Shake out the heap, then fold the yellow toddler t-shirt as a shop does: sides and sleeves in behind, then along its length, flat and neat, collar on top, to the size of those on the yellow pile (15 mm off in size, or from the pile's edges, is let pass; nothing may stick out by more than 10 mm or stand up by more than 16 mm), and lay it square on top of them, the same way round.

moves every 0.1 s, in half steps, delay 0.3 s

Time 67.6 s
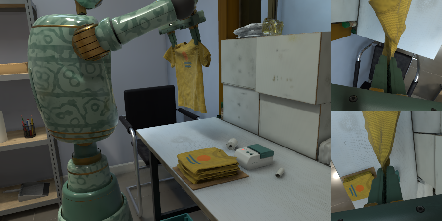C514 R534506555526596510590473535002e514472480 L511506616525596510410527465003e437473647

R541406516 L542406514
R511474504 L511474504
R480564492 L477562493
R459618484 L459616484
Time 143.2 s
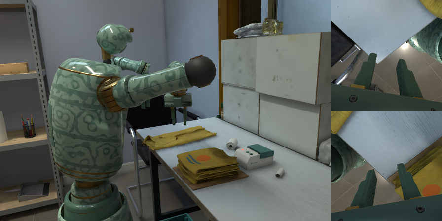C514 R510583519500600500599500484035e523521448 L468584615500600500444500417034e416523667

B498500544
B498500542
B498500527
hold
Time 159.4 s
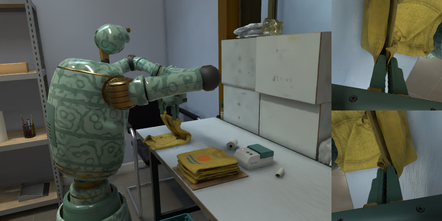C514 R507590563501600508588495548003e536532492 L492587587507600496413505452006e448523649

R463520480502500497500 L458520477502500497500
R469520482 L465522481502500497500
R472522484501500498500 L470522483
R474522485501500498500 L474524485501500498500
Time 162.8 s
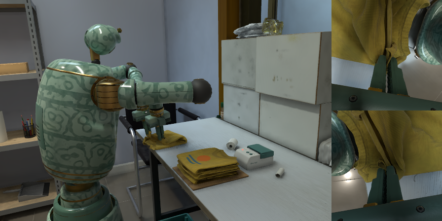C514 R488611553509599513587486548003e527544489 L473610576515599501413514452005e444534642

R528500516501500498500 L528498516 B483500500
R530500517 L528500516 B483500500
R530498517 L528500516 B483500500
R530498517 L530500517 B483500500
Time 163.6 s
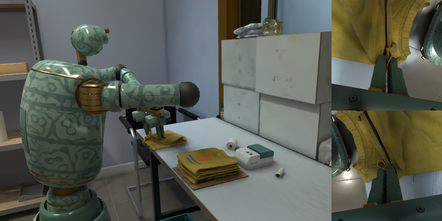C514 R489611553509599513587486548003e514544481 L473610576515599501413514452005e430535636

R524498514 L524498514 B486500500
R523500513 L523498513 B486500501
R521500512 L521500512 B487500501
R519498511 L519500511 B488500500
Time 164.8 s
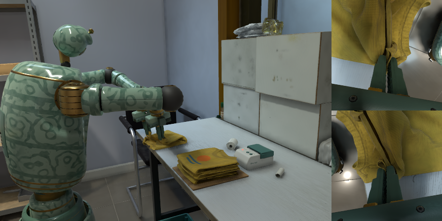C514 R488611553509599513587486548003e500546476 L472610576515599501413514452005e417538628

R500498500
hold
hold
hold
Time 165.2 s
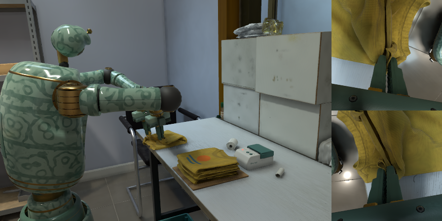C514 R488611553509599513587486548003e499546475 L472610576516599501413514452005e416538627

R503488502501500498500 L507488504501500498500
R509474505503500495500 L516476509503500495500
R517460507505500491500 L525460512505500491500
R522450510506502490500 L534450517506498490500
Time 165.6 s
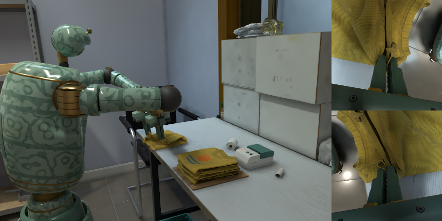C514 R488611553509599513587486548003e499546475 L473610576516599501413514452005e416538627

R525448512507502488500 L538450519507498488500
R526454515507500488500 L538456521507500488500
R531464518507500488500 L540464522506500485500
R535470519508500486500 L540470522506498485500
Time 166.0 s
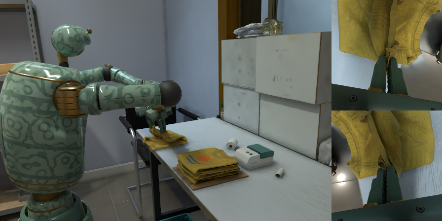C514 R492602555515597516586479547003e499542475 L479601579522598504415521452005e416534626

R533478519509500484500 L533478519508498486500
R526484515509502484500 L524484514509500484500
R507496504510502483500 L509496505510500483500
R490508494511500481500 L491508495511500481500
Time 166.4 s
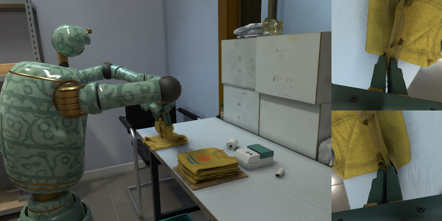C514 R499594559524595521583468545003e499538475 L487594584531595509418532453005e416531626

R474522485511500481500 L476520486511498481500
R465530481511500481500 L466528479511498481500
R465532481510502483500 L465532481511500481500
R467532481510502483500 L469530482510500483500
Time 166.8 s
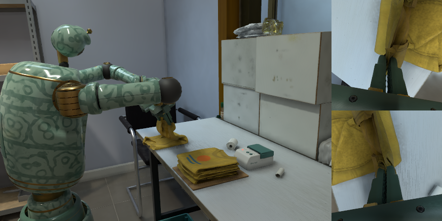C514 R500595559537589528579454542003e499539474 L488594584543589516423545456005e415531627

R472530484509500484500 L474528485507500483500
R477530487509500484500 L477530487509500484500
R481530489509502484500 L481530489509500484500
R483530490509502484500 L483528490509498484500
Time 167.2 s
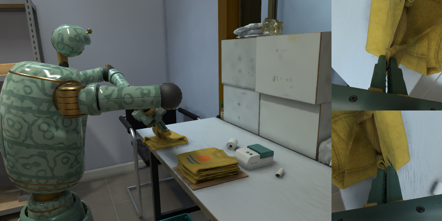C514 R493602555549581534572441537003e499543473 L481601580554581523430559459005e415534627

R484528491508500486500 L484526491509498484500
R486524492507500488500 L487524490508500486500
R490518494506500490500 L491518495505500491500
R493512496504500493500 L493512496504500493500
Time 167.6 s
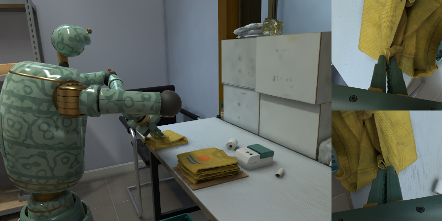C514 R489608553558572539564431533003e498550474 L477607578563572528438569463005e417540626

hold
hold
hold
R500500500500500500510 L499502502500500500510
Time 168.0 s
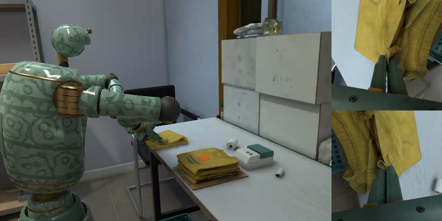C514 R487612552562567541560426530003e497556475 L476611577568567531443574465005e418546624

R500502500500502500513 L499504502500500500511
R500504500 L499504502
R500502500 L499502502
R498502499 L498502499497500501500
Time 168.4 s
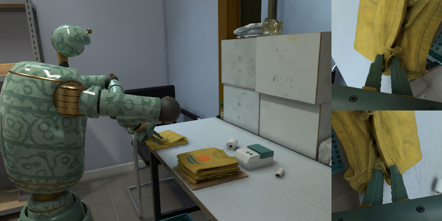C514 R488612552562567541560426530016e497556475 L476611577568567531443574466016e419546624

R495500497 L495500497
R491498495 L491498495500500500500e504494497
R488496493 L488496493
R484494491 L485494489
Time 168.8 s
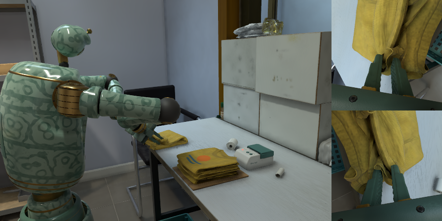C514 R488613552562567541560426530016e497557475 L476612577568567530442574465016e418547624

R481492489 L482492488
R481492489 L479490488
R481490489 L481488489
R484488491e500494504 L483488493
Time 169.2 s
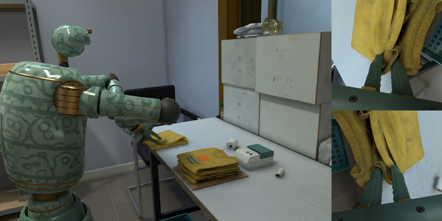C514 R485612550562567541560426530016e497557475 L473612576568567530442574465016e419546624

R488486493500500500497e503490504 L489486496500500500497
R491480491498498508497 L490480501494500506500
R497472489496498516500 L490472506489502512500
R502462485495496520500 L488462509487504516500
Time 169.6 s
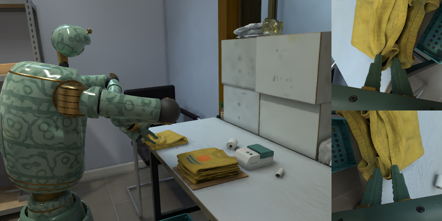C514 R481610548562567541560426530016e497557475 L469609574568567530442574465015e419546623

R503454483495496520497 L484456512487504516497
R505450480496496519500 L485452515485502515500
R510454478494498519500 L484454516485502515500
R519460478489498524500 L490460522486504522500
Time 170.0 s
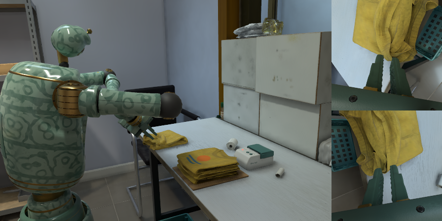C514 R481603546553575540568434533009e499551471 L467603575562575523436566460009e415540628

R529462482486496529500 L497462530483504527500
R540462486487496532500 L507464541481502530500
R552462488486496533496 L512464548481502530497
R558464491485496531500 L517464551482504529500
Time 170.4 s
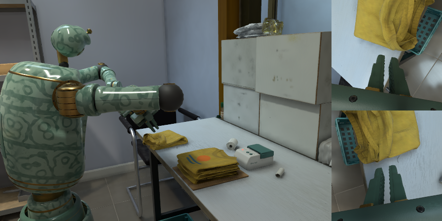C514 R484594541539585536577449538010e500542460 L464593579551585513426551455009e405532635

R552468493487498527490 L519470547483504527491
R541476496491498520500 L515478538487504520500
R530484496492498514500 L511484525492502514500
R513492498 L505492512
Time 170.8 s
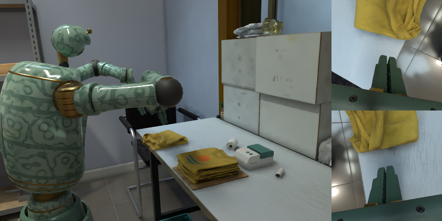C514 R495586539516595527585473544000e499536452 L467586589532595498417527451000e396527639

R503496499499500502500 L501496503499500502500
L497500501
hold
L498500499
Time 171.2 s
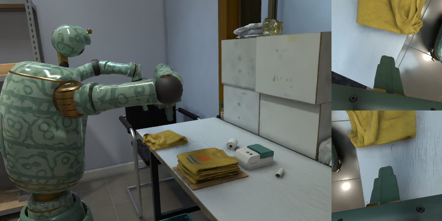C514 R500584538507597523587483546000e499534453 L470583594523597493415517451000e396526639

hold
hold
L498500499
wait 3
R502504508501500498500 L506504497501500498500
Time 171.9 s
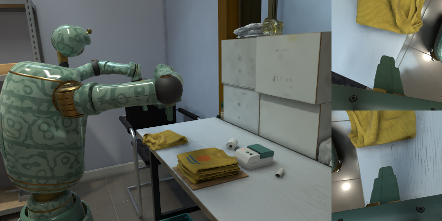C514 R500584538507597523587483546000e499534453 L469583594523597493415517451000e396526639

R504510521504500497500 L518510492500500496500
R510518535506500497500 L534518489499500493500
R512524548509500496500 L546524487499500490500
R514530558512500495500 L555530483500500488500
R512536564513500493500 L560534483499500486500
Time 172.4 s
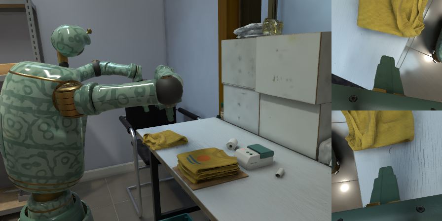C514 R501585541508597525587481546000e499535454 L472585593525597493415518451000e397527638

R511538566514500492500 L559538480498500483500
R509540562516500493500 L555540480498498483500
R505538549515502494500 L545538481500498484500
R502538538513502493500 L534538480499500486500
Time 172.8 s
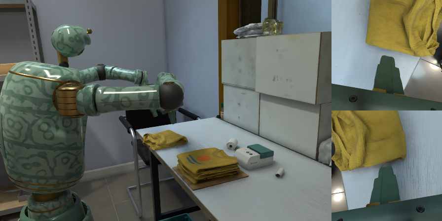C514 R504593554511594532586474544000e500541462 L484592590533594492417525451000e405533635

R494542527511500492500 L520542484500500488500
R491546516507500492500 L511546485503500490500e508526493
R490546510504502493500 L503548486505498491500e507524492
R489546508504502493500 L499546486502498492500
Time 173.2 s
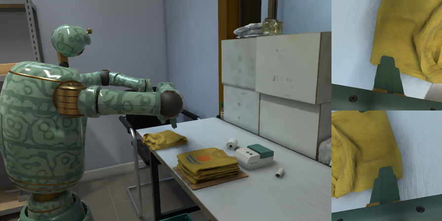C514 R505601564516590541585467541000e499549468 L493601586543590491420533450000e410541632

R488538505504500493500 L495538488502498492500
R488530500504500493500 L494528490504500493500
R488516498 L491514491
R485504494 L485506489501500498500
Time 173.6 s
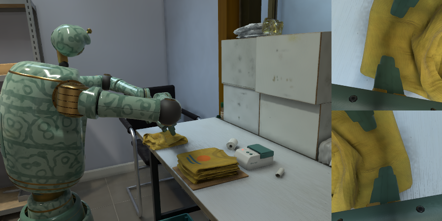C514 R503612566521588543583461539000e498556470 L494611583548588494423539450000e411547630

R483500490 L481500489
R477502487 L477500487
R476502486 L476500486
R474500485 L475500488
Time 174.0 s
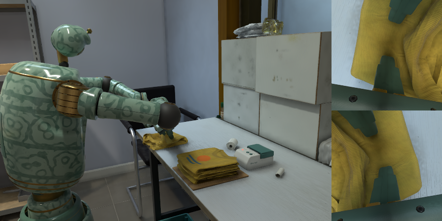C514 R500615566523586545582458539000e497559469 L492614581550586496424542451000e411550630

R474500485 L475498488
R476500486 L476498486
R478500486 L478500486
R477500487 L477500487
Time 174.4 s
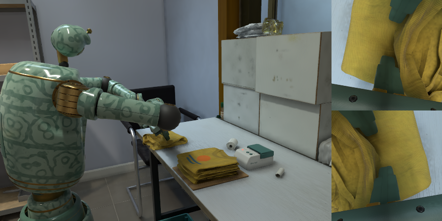C514 R495615563523586545582458538000e497560467 L487614579550586496424542451000e409551631

R477498487 L479500488
R477498487 L477498487
R477500487e502496497 L477498487
R478500490 L479500488
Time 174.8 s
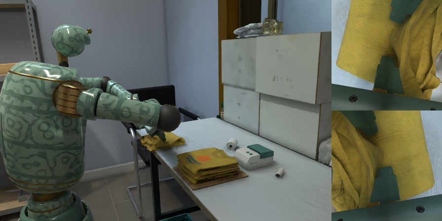C514 R491615560523586545582458538000e497561466 L482614576550586496424542451000e408551632

R480500491 L479500488
R481498489 L481500489
R482498488 L483498490e500494500
R484498489 L483498493e499492502
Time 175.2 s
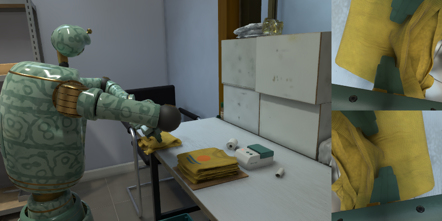C514 R486615558523586545582458538000e497560465 L477615573550586496424542451000e408551633

R486490488 L482490495
R489482487 L483480497
R493470487 L484468500
R497460485499500502500 L486460508499500502500
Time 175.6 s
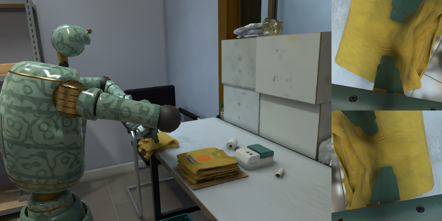C514 R482615555523586545582458538000e497561464 L474614571550586496424542451000e407551633

R511454481493500505500 L488454521500500509500
R524448477485500510500 L491450532499500518500
R539440471481500514500 L497442546500500525500
R548434467481498514500 L500434557499502527500
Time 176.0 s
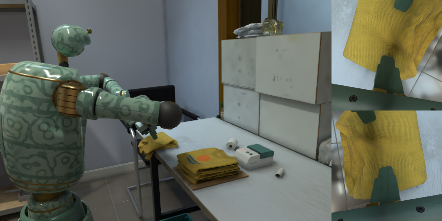C514 R482608552523587544583459539000e498557462 L470607573549587495423541451000e405546635

R552434469482498513500 L501434560498502524500
R551438471482500511500 L503440557500500521500
R540454477485500510500 L502454545500500516500
R528468483490500506500 L504468530499500511500
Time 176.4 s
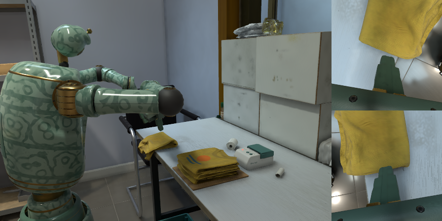C514 R490595546513594532586473544000e499545458 L470594583534594494417527451000e401535637

R514484492 L501484514
L500494504502500501500
R498498499500500500500
hold
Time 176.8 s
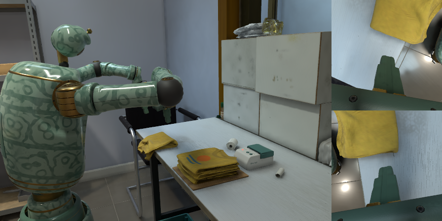C514 R498586542507597524587482546000e499537456 L471585591524597493415518451000e398528638

hold
R500500500
hold
hold
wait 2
